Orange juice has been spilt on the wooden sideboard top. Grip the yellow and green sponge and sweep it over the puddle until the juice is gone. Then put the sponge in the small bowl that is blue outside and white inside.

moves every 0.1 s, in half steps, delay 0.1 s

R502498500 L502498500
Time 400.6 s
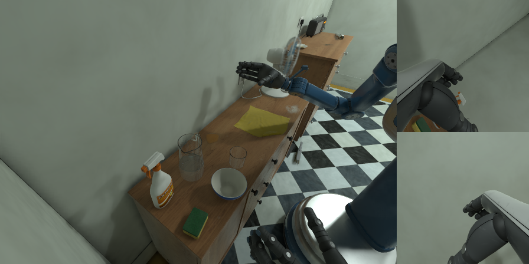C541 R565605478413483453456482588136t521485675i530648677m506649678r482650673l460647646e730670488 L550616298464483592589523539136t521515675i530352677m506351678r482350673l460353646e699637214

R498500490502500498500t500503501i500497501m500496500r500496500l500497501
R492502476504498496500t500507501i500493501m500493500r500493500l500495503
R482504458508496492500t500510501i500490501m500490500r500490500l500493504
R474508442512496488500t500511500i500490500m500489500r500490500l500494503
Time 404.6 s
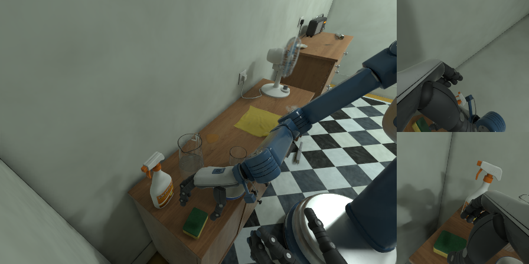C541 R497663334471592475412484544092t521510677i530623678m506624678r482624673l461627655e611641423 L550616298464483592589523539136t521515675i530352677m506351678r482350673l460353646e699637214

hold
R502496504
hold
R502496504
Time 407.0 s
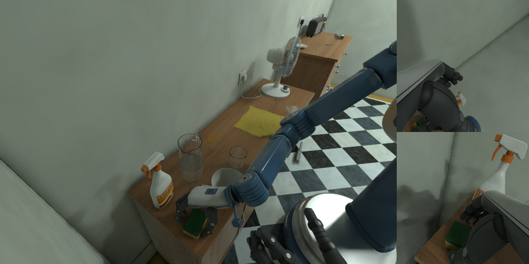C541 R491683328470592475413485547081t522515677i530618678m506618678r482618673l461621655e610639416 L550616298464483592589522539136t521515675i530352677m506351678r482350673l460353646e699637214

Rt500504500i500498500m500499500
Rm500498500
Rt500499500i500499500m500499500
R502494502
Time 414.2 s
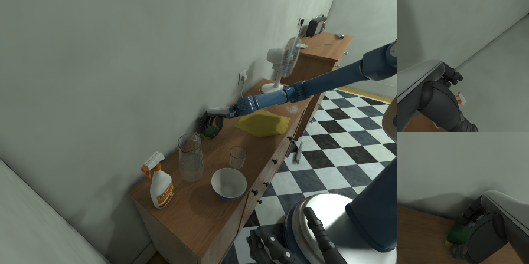C541 R510682457463592486435485574053t522526677i530601678m506601678r482597673l461599655e650648503 L549616298464483592589523539136t521515675i530352677m506351678r482350673l460353646e699637214

R486498452
R496500450
R504498452
R520500460e494508484
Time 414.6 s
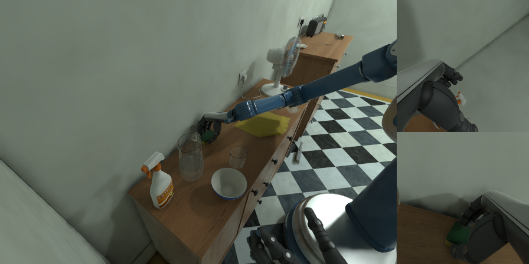C541 R507682447463592487435485574053t522527677i530601678m506602678r482597673l461599655e644651495 L550616298464483592589523539136t521515675i530352677m506351678r482350673l460353646e699637214

R536500472
R548500488
R552500498
R544500516
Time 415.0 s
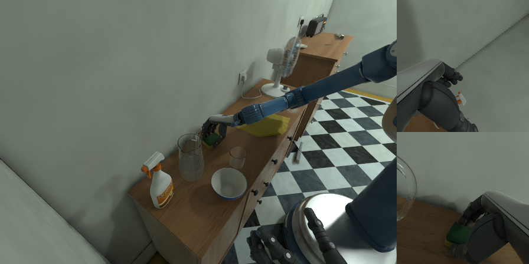C541 R515682442463592487435484574053t523527677i530601678m506602678r482597673l461599655e646653495 L550616298464483592589523539136t521515675i530352677m506351678r482350673l460353646e699637214

R530500534
R514502546
R504500550e512482530
R496500552e508480530
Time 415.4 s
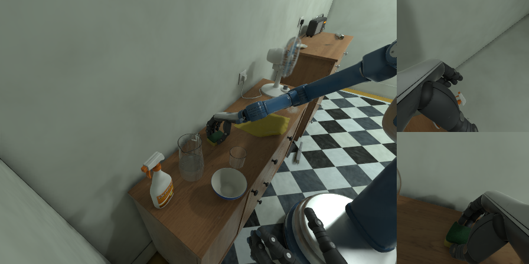C541 R520682447463592487435484574053t523527677i530601678m506602678r482597673l461599655e652652500 L550616298464483592589523539136t521515675i530352677m506351678r482350673l460353646e699637214

R490498552
R484500550
R478498542
R474498510
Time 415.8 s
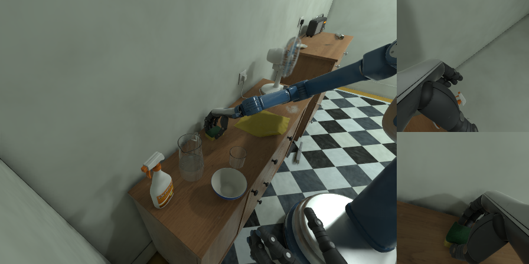C541 R517682458463592486434485574053t523526677i530601678m506602678r482597673l461599655e654648506 L550616298464483592589523539136t521515675i530352677m506351678r482350673l460353646e699637214

R472498478
R476500458
R482500454
R498500454e478510470
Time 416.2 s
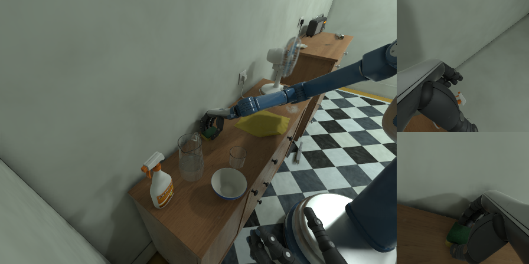C541 R512682456464592486434485574053t522527677i530601678m506602678r482597673l461599655e649649502 L549616298464483592589523539136t521515675i530352677m506351678r482350673l460353646e699637214

R512498460
R524498484
R528500504
R520500512
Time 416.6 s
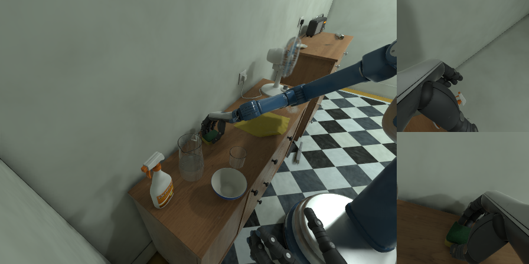C541 R513682449463592487435484574053t523527677i530601678m506602678r482597673l461599655e648651499 L550616298464483592589523539136t521515675i530352677m506351678r482350673l460353646e699637214

hold
hold
R502500500
R502496500
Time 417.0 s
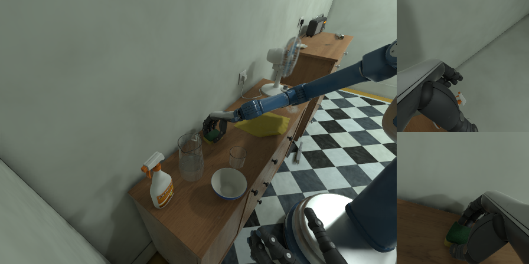C541 R515682450463592487435485574053t523527677i530601678m506602678r482597673l461599655e650651500 L550616298464483592589523539136t521515675i530352677m506351678r482350673l460353646e699637214

R502480500
R502458500
R506434492e478484500
R512422478e472482496
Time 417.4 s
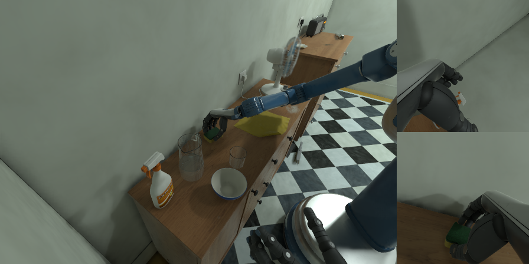C541 R515676450463592486435485574053t523527677i530601678m506602678r482597673l461599655e649650500 L549616298464483592589523539136t521515675i530352677m506351678r482350673l460353646e699637214

R520422458502494498500e468484490
R527430438504488496500e466488484
R533436424506484496500e464492478
R537440414506480496500e464494474
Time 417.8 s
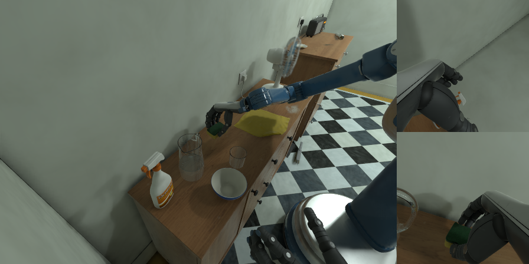C541 R519663442464592486432484571053t522527677i530601678m506602678r482597673l461599655e644647500 L550616298464483592589523539136t521515675i530352677m506351678r482350673l460353646e699637214

R537444410506480496500e460494468
R535448406506480496500e456492460
R527456402506478496500e452494450
R519462398506478494500e448494442
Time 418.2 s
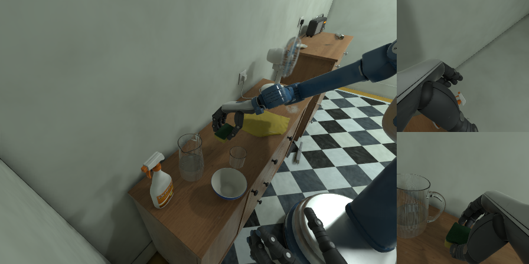C541 R528650420468594487421482559053t522527677i530601678m506602678r482597673l461599655e636646493 L550616298465483592589523539136t521515675i530352677m506351678r482350673l460353646e699637214

R511470394506480494500e445494434
R503476392506480496500e447492430
R493488392506480496500e449492428
R487496392504480496500e453492426
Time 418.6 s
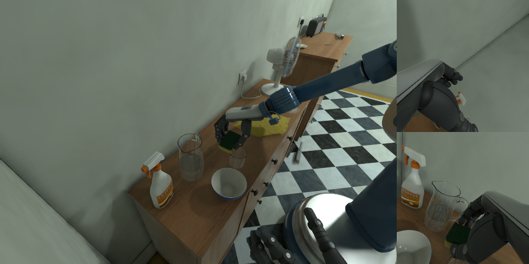C541 R529645397474596488413482545053t522527677i530601678m506602678r482597673l461599655e625644480 L549616298464483592589523539136t521515675i530352677m506351678r482350673l460353646e699637214

R483502394504480496500e459492426
R485506396504480498500e465492428
R491518408e477500436
R497528426
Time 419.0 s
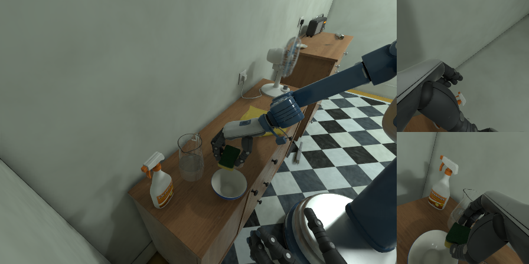C541 R526646373478597489407483532053t522527677i530601678m506602678r482597673l461599655e615642464 L549616298464483592589522539136t521515675i530352677m506351678r482350673l460353646e699637214

R502530450498498502500
R506526468
R504516486
hold
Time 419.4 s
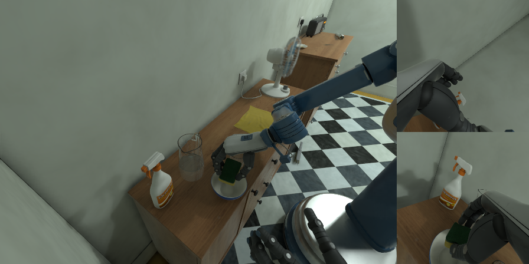C541 R526653363478597488407483531053t522527677i530601678m506602678r482597673l461599655e614644455 L550616298464483592589523539136t521515675i530352677m506351678r482350673l460353646e699637214

hold
hold
R504516500498500500500
R506536496
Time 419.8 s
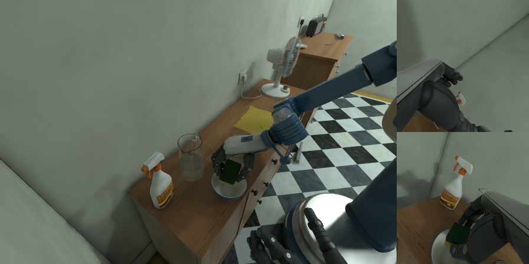C541 R526653363478597488407483531053t522527677i530601678m506602678r482597673l461599655e615644454 L550616298464483592589523539136t521515675i530352677m506351678r482350673l460353646e699637214

R506550496
R506552498498500502500e518518504
R504550500e516516506
R502546502e516514504
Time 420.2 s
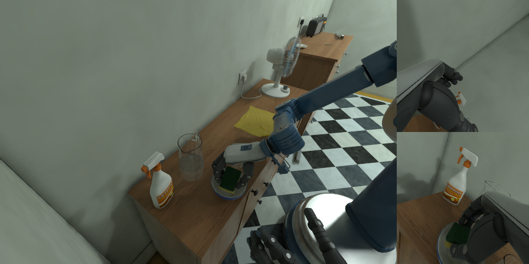C541 R527663361478597487407483531053t522527677i530601678m506602678r482597673l461599655e618648455 L550616298464483592589522539136t521515675i530352677m506351678r482350673l460353646e699637214

R502540502
R502528502
R504516502
hold
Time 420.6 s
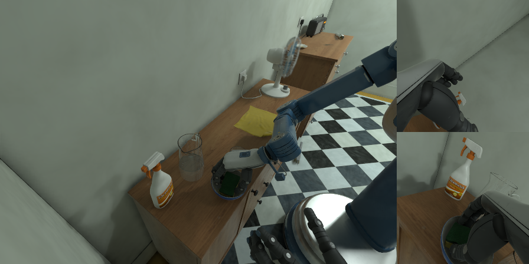C541 R527672361478597487407483531053t522527677i530601678m506602678r482597673l461599655e622651456 L550616298464483592589523539136t521515675i530352677m506351678r482350673l460353646e699637214

hold
hold
Ri500499500
Rt499501499i500502500m500502500r500503500l500503500
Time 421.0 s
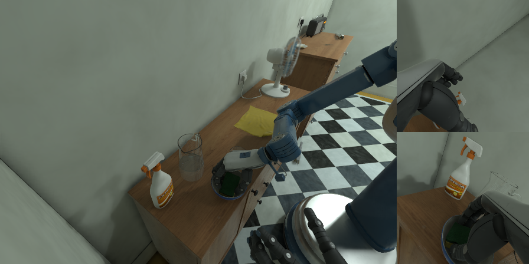C541 R527673361477597487407483532053t522527677i530601678m506602678r482597673l461599655e622651456 L550616298464483592589523539136t521515675i530352677m506351678r482350673l460353646e699637214

Rt499498499i500506500m500506500r500509500l500510500
Rt499496499i500509500m500508500r500513500l500513500
Rt499497500i500507500m500507500r500511500l500512500
Rt499498500i500504500
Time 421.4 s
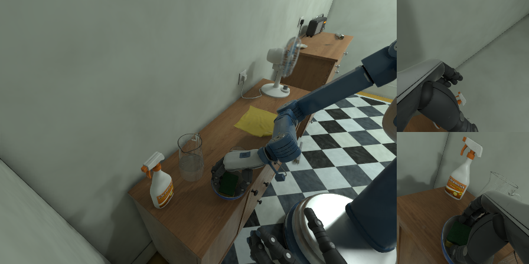C541 R527673361477597487407483532063t522524676i530608678m506608678r482608673l461610655e622651456 L550616298464483592589523539136t521515675i530352677m506351678r482350673l460353646e699637214

hold
hold
R500496502t500499500i500501500m500501500r500501500l500501500
R500480502t500496500i500503500m500503500r500503500l500503500
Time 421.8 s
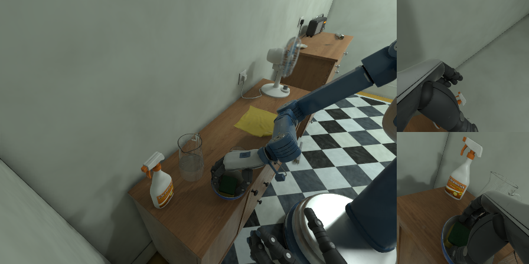C541 R527673361477597487407483532067t521522676i530611678m506611678r482612673l461614655e622651456 L550616298464483592589523539136t521515675i530352677m506351678r482350673l460353646e699637214

R502462502
R504444502
R508434504i500501500e476476494
R512428506t500496500i500504500m500504500r500504500l500504500e474474496
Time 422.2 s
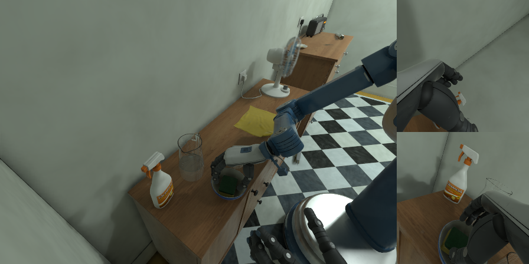C541 R527664361477596486407482532073t521519676i530613678m506614678r482614673l461617655e620650455 L550616298464483592589523539136t521515675i530352677m506351678r482350673l460353646e699637214

R516426510t500493500i500508500m500507500r500507500l500508500e476476496
R526424512t500490500i500510500m500510500r500510500l500510499e480478498
R532420516t500489500i500511500m500511500r500511500l501509499e480476500
R536428516t500489500i500511500m500511500r500511500l501508498
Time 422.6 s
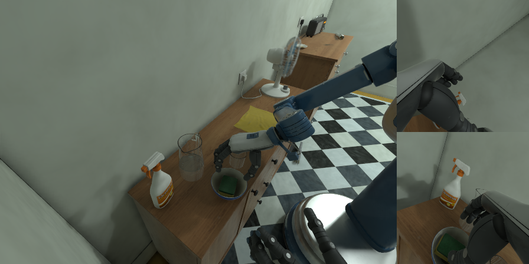C541 R531648363477596486407482532090t521511676i530622678m506622678r482623673l460626655e616645456 L549616298464483592589523539136t521515675i530352677m506351678r482350673l460353646e699637214

R534438516t501492500i500508500m500508500r500508500l500507498
R528454514
R520468510m500502500
R510484506t500499500
